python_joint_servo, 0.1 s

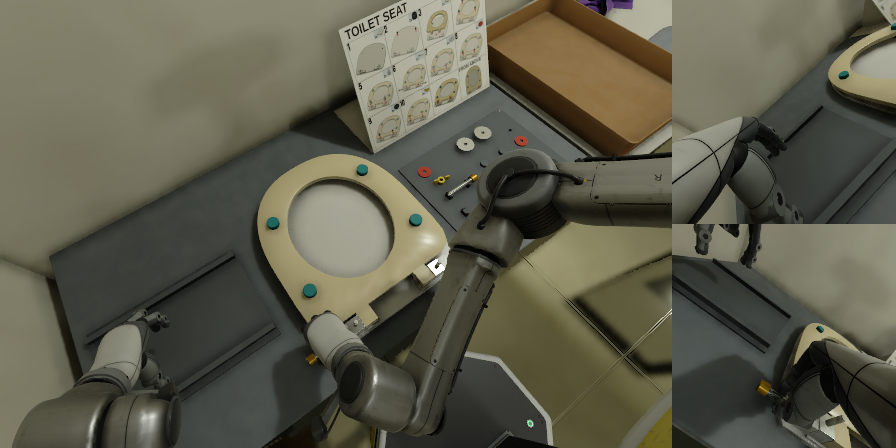R joints 55 -6 -103 91 17 -94 120, 393 222 26, 0 2 -100, 100 1 0, 0, tips 17 39 134, 18 59 135, 7 48 67, -11 46 60. L joints -1 57 -14 113 42 -55 20, 535 456 102, 0 -1 -100, -98 18 0, 83, tips 10 -1 134, 25 -101 135, 7 -101 136, -11 -43 71. Torso joints 844. Base. Camera 295 226 711, 40 -22 -89, -56 -83 -4
right.servo_j([0.960, -0.097, -1.802, 1.588, 0.292, -1.639, 2.099])
right.gripper.move(0.000)
right.move_thumb(0.017, 0.039, 0.134)
right.move_index(0.018, 0.059, 0.135)
right.move_middle(0.007, 0.048, 0.067)
right.move_ring(-0.011, 0.046, 0.060)
left.servo_j([-0.024, 1.000, -0.246, 1.978, 0.741, -0.957, 0.347])
left.gripper.move(0.083)
left.move_thumb(0.010, -0.001, 0.134)
left.move_index(0.025, -0.101, 0.135)
left.move_middle(0.007, -0.101, 0.136)
left.move_ring(-0.011, -0.043, 0.071)
torso.move(0.844)
base.move(0.000, 0.000, 0.000)

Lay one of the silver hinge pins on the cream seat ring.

right.servo_j([0.958, -0.086, -1.802, 1.601, 0.288, -1.643, 2.099])
right.move_thumb(0.017, 0.053, 0.129)
right.move_index(0.020, 0.046, 0.131)
right.move_ring(-0.011, 0.045, 0.061)
left.gripper.move(0.084)
left.move_ring(-0.011, -0.044, 0.071)
